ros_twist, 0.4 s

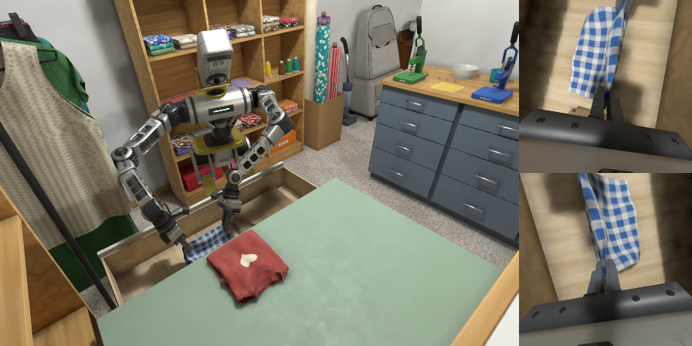R 547 -285 691, 13 37 -92, 93 29 24, 5. L 497 -128 690, 34 -38 -86, -93 -29 -24, 6. Base. Camera 1349 -228 1523, -78 24 -57, 34 94 -7

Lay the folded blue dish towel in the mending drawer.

right_twist: {linear: {x: -0.016, y: -0.005, z: -0.025}, angular: {x: -0.04, y: 0.09, z: 0.00}}
right_gripper: {position: 0.002}
left_twist: {linear: {x: -0.016, y: -0.006, z: -0.025}, angular: {x: -0.03, y: 0.10, z: 0.00}}
left_gripper: {position: 0.008}
cmd_vel: {linear: {x: 0.000, y: 0.000}, angular: {z: 0.000}}
